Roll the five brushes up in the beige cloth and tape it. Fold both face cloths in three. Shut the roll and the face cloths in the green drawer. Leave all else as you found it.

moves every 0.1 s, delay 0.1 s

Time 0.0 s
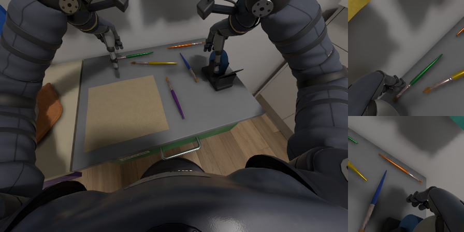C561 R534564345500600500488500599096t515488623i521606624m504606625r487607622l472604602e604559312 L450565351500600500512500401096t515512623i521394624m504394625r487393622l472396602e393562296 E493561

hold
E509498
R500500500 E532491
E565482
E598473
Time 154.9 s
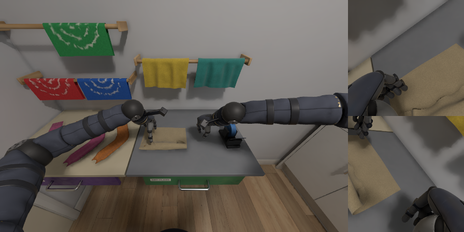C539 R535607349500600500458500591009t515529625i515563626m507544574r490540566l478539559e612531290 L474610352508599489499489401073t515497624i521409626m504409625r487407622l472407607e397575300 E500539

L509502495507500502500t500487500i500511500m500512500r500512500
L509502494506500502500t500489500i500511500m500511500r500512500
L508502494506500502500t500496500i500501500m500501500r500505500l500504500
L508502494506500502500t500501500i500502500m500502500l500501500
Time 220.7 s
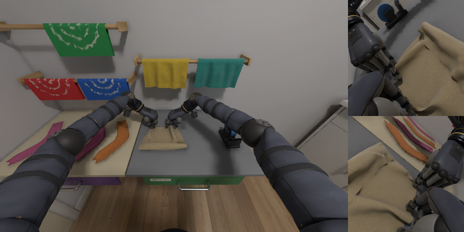C539 R500624378494600500400494501014t515540624i515593627m507544574r490540566l478539560e567570315 L468624379502600500400502501000t515460625i517446626m507455563r490457556l478458551e415575309 E500539

R497500500t500505500i500504498
R497500500t500505500i500509498
R498500500
R499500500501500499500
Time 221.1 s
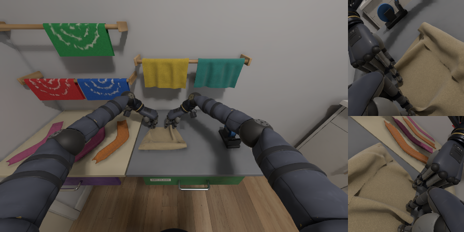C539 R499624378493600500400493501010t515545625i515597626m507544574r490540566l478539560e567570315 L468624379502600500400502501000t515460625i517446626m507455563r490457556l478458551e415575309 E500539

R499499500t500500499i500499500
R499499500500500499500t501507497i500490502m500500498r500501499l501500498
Rt500501500i500498500m499500500r500500501l501500500
Rt500499501r500500501
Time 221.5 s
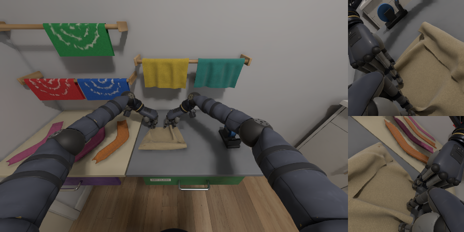C539 R498624378495600500400495500003t515549623i515591628m507544573r490540565l479539559e566569315 L468624379502600500400502501000t515460625i517446626m507455563r490457556l478458551e415575309 E500539

R500500500500500499500l500500501
R500499500
Ri500505498
Ri500506498
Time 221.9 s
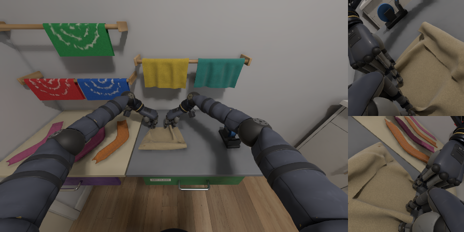C539 R498624378496600500400496500007t515547624i515593627m506544574r490540566l479539560e566569315 L468624379502600500400502501000t515460625i517446626m507455563r490457556l478458551e415575309 E500539

R500500500500500499500t501507498i500502500m500500499r500500499l500500499
Rt501514496i500495501m501500497r500500497l500500497
Rt502517493i500488501l501500497
Ri500489501m500500497r500500497l501501497
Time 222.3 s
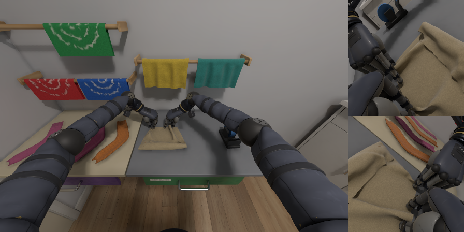C539 R499624378497600500400497500000t516555622i515591628m506545572r490540564l479539558e565569315 L468624379502600500400502501000t515460625i517446626m507455563r490457556l478458551e415575309 E500539

Rt500508496i500494500m500500497r500500497l501501497
Rt498487505i500511497m500498503r500500503l500500503
hold
Ri500508498
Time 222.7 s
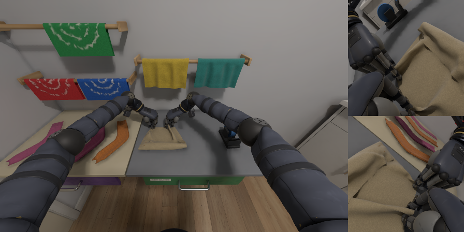C539 R498624378497600500400497500000t517555622i515588627m506545572r490540564l479539557e565569315 L468624379502600500400502501000t515460625i517446626m507455563r490457556l478458551e415575309 E500539

Ri500498499
hold
Ri499495500
Ri499494500
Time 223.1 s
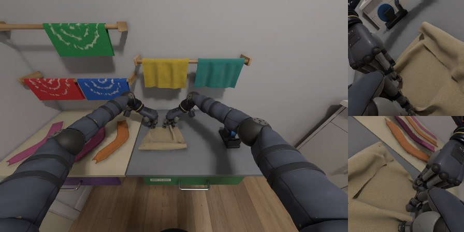C539 R498624378497600500400497500004t516547625i515589625m506544574r490540566l479539560e565569315 L468624379502600500400502501000t515460625i517446626m507455563r490457556l478458551e415575309 E500539

Ri500494500
Ri500495500
Ri500495500
Ri500495500
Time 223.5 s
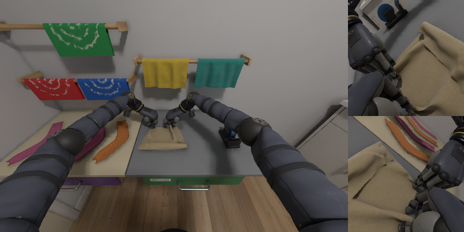C539 R498624378497600500400497500001t516547625i515582625m506544574r490540566l479539560e565569315 L468624379502600500400502501000t515460625i517446626m507455563r490457556l478458551e415575309 E500539

Ri500495500
Ri500495500
Ri500495500
Ri500495500
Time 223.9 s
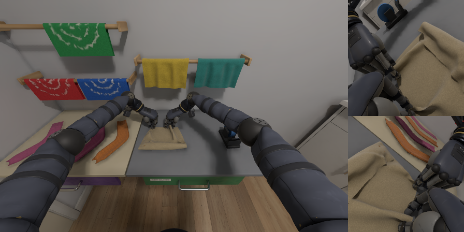C539 R498624378497600500400497500000t516547625i515576625m506544574r490540566l479539560e565569315 L468624379502600500400502501000t515460625i517446626m507455563r490457556l478458551e415575309 E500539

Ri500495500
Ri500495500
Ri500495500
Ri500495500
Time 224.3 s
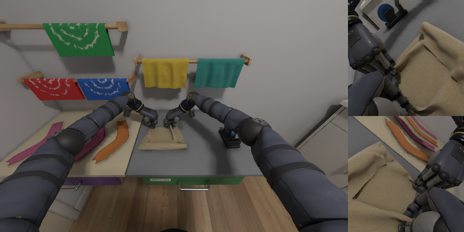C539 R498624378497600500400497500000t516547625i515570625m506544574r490540566l479539560e565569315 L468624379502600500400502501000t515460625i517446626m507455563r490457556l478458551e415575309 E500539

Ri500495500
Ri500495500
Ri500495500
Ri500494500
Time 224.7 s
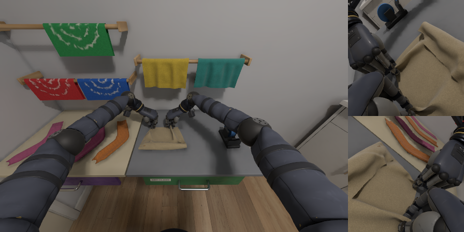C539 R498624378497600500400497500000t516547625i515565626m506544574r490540566l479539560e565569315 L468624379502600500400502501000t515460625i517446626m507455563r490457556l478458551e415575309 E500539

Ri500494500
Ri501493500
Ri501492499
Ri501491499
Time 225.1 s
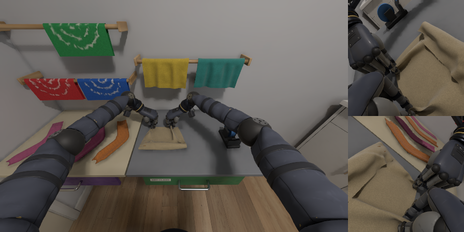C539 R498624378497600500400497500000t516545625i515561627m506544574r490540566l479539560e565569315 L468624379502600500400502501000t515460625i517446626m507455563r490457556l478458551e415575309 E500539

Rt500507498i501491498
Rt501515495i503484495m500500497r500500498l500500498
Rt502522492i504478491r500500497
Rm500500497r500500497l501500497
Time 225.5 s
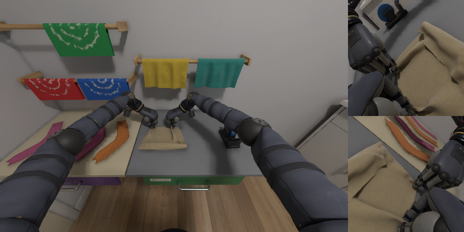C539 R498624378497600500400497500000t516544625i516559627m506544572r490540564l479539558e565569315 L468624379502600500400502501000t515460625i517446626m507455563r490457556l478458551e415575309 E500539

Rm500500497r500500497
Rm500500497r500500497l501501497
Rm500500497r500500497
Rm500500497r500500497l500500498
Rm500500497r500500497l500500498
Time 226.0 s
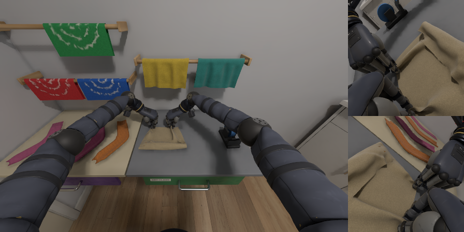C539 R498624378497600500400497500000t516545625i515559627m506544569r491540560l479540554e565569315 L468624379502600500400502501000t515460625i516446626m507455563r490457556l478458551e415575309 E500539

Rm500500497l500500498
Rm500500497r500501498l500501498
Rm500500497
Rm500500497r499501499l500501499
Rr499501499l500501499
hold
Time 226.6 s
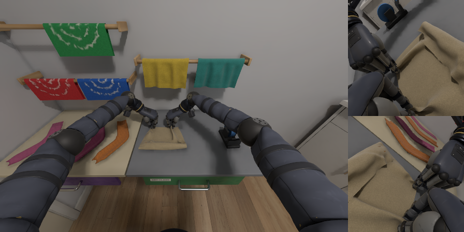C539 R498624378497600500400497500000t516545625i516559627m506545564r490541556l478542551e565569315 L468624379502600500400502501000t515460625i516446626m507455563r490457556l478458551e415575309 E500539

Rr500502499
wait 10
R498499500t501518493i503480492
R497499500t500501499i502491496m500500502r500499504l500499501
R495498499t499482501i500506499m500500505r500498508l501498506
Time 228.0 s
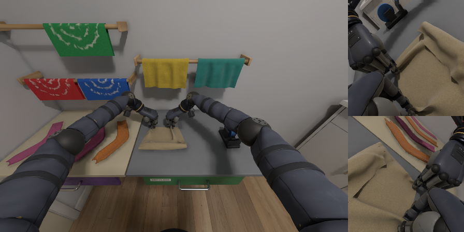C539 R498624378497600500400497500000t516544625i516559626m506545564r490542557l478541551e565569315 L468624379502600500400502501000t515460625i516446626m507455563r490457556l478458551e415575309 E500539

R494498499t499479499i499512499m500499506r500499506l500498505
R495499500t500483498i499515500l500499506
R496499500t500490498i499508500m500500503r500500502
R498499500500500499500m500500502l501499502
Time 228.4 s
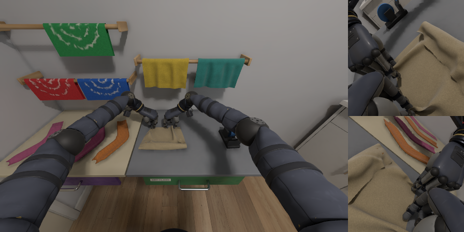C539 R496623378497600500400497500018t515525624i515571625m506544570r490541563l478539558e563569315 L468624379502600500400502501000t515460625i516446626m507455563r490457556l478458551e415575309 E500539

Rt500498500m500500502r500500502l501500501
Rm500500502r500500502
Rm500500502
Rt500502500i500497500m500500503r500499501
Rt500504500i500495500
Rm500500501
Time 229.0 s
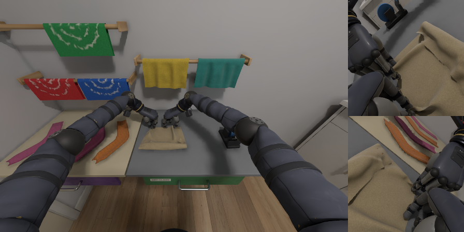C539 R496623378498600500400498500018t515524624i515570625m506544574r490540566l479539559e563568315 L468624379502600500400502501000t515460625i516446626m507455563r490457556l478458551e415575309 E500539

Rt500503500i500495500
Rt500503500i500495500
Ri500495500
Rt500503500i501495500
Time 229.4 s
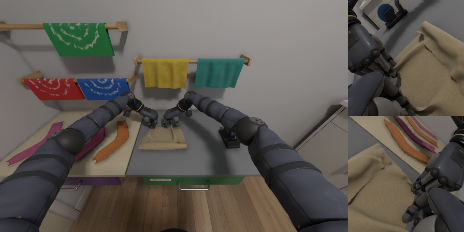C539 R496623378498600500400498500011t515528624i515564625m506544574r490540566l479539559e563568315 L468624379502600500400502501000t515460625i516446626m507455563r490457556l478458551e415575309 E500539

Rt500503500i501495500
Rt500503500i501495500
Rt499503500i500495500
Rt499503500i500495500
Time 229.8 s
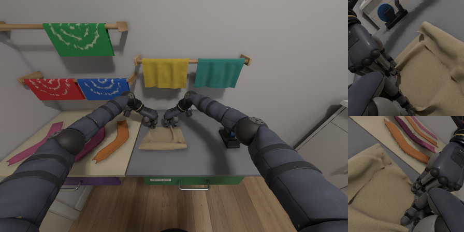C539 R496623378498600500400498500005t515531624i516558626m506544574r490540566l479539559e563568315 L468624379502600500400502501000t515460625i516446626m507455563r490457556l478458551e415575309 E500539

Rt500503500i500495500
Rt500504501i501495500
Rt500504500i501495499
Rt500505500i501494498
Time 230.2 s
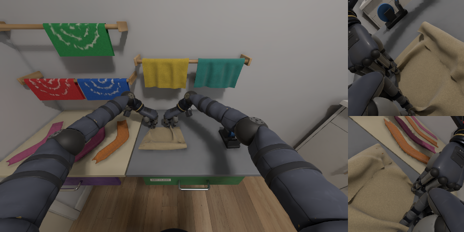C539 R496623378498600500400498500000t515535625i517552626m506544574r490540566l479539559e563568315 L468624379502600500400502501000t515460625i516446626m507455563r490457556l478458551e415575309 E500539

Rt500506500
hold
Rt500507499
Rt501507498i501497499
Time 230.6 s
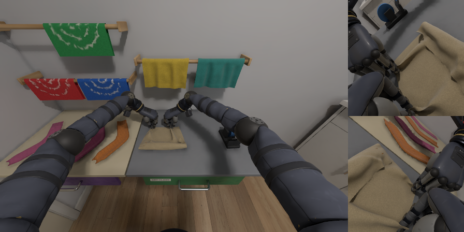C539 R496623378498600500400498500000t515537626i517552626m506544574r490540566l479539559e563568315 L468624379502600500400502501000t515460625i516446626m507455563r490457556l478458551e415575309 E500539

Rt502513496i502490497m500500498r500500498l500500499
Rt502519493i503483493m500500497r500500497l500500497
Rt502521492i503481492m500500497r500500497
Ri503481492m500500497r500500497l501501497
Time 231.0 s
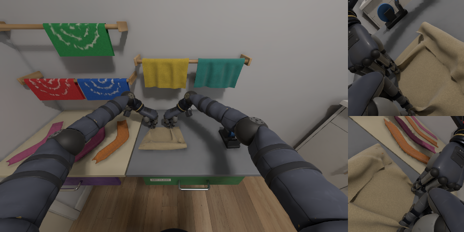C539 R496623378498600500400498500000t514538625i516552626m506544571r490540563l479539556e563568315 L468624379502600500400502501000t515460625i516446626m507455563r490457556l478458551e415575309 E500539

Rm500500497r500500497
Rm500500497r500500497l501501498
Rm500500497r500500497l500500498
Rm500500497l500500498
Rm500500497r500501497l500500498
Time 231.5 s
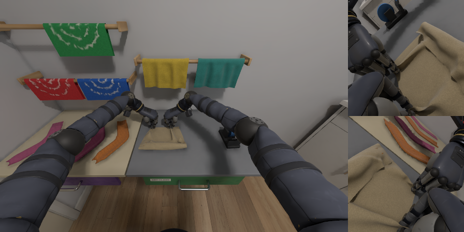C539 R496623378498600500400498500000t514538625i517552626m506544567r490540560l479540554e563568315 L468624379502600500400502501000t515460625i516446626m507455563r490457556l478458551e415575309 E500539

Rm500500497l500501498
hold
Rm500501498r499501499
Rl500501499
Rr499501499
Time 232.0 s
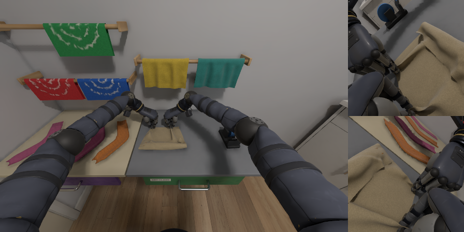C539 R496623378498600500400498500000t514538625i517552626m506545563r490542556l478542551e563568315 L468624379502600500400502501000t515460625i516446626m507455563r490457556l478458551e415575309 E500539

Rr500501499
Rr500502499
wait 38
R500497499501500500500e505494500 L500497499
R500493498 L500493498501500500500
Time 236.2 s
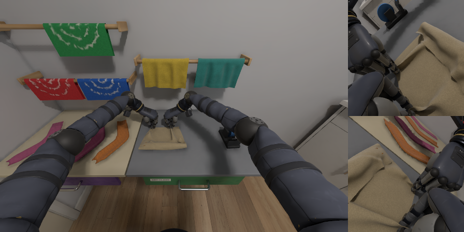C539 R495623378498600500400498500000t514538625i517552626m506545563r490543556l478542551e563567315 L468624378502600500400502501000t515460625i516446626m507455563r490457556l478458551e415575309 E500539

R501487496503500500500 L500487496503500500500
R500483494504500500500 L500482494504500500500
R500480492505500500500 L501479492505500500500
R500480489506500500500 L500479489507500500500
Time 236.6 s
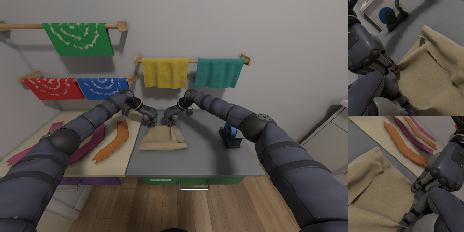C539 R495617377498600505400498500000t514538625i517552626m506545563r490543556l478542551e570563315 L468618377502600505400502501000t515460625i516446626m507455563r490457556l478458551e409573307 E500539

R500480487508500501500 L500480487508500500500e475494487
R500481484508500501500 L500481485508500500500e476493487
R500482482509500500500 L500482483508500500500e477495486
R500484481509500500500 L500484481509500499500e476496484
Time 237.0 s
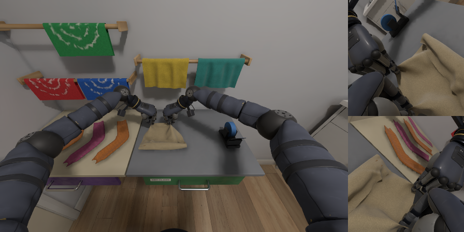C539 R495609371497598517400497500000t514538625i517552626m506545563r490543556l478542551e581558313 L468609371502599517400502501000t515460625i516446626m507455563r490457556l478458551e398571302 E500539

R500486480510500500500 L500486480510500499500
R500488478511500500500 L500488478511500500500
R500490477511500500500 L500489477511500500500
R501491476511500500500e516483492 L500491476511500500500
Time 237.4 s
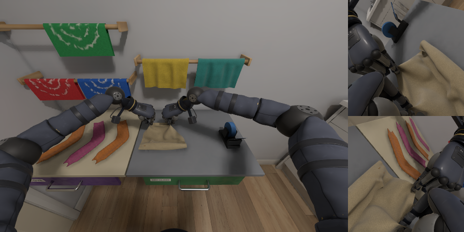C539 R495603363498594533400498500000t514538625i517552626m506545563r490543556l478542551e590552309 L468603363502595532400502501000t515460625i516446626m507455563r490457556l478458551e388570294 E500539

R500494476510500500500 L500495476511500500500
R500497475510499500500 L500497475510500500500
R500499475510499500500 L500498475510500500500
R500501475509500500500 L500501475509500500500
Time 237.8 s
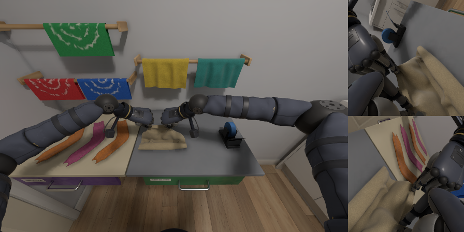C539 R496600353497588548400498499000t514538625i517552626m506545563r490543556l478542551e596547306 L468600353502588547400502501000t515460625i516446626m507455563r490457556l478458551e380569285 E500539

R500503475509500500500 L500504475508501500500
R500505475508500500500 L500505476508501500500
R500508477508500500500 L500508477508500500500
R500511478508500500500e502515499 L500510478508500500500
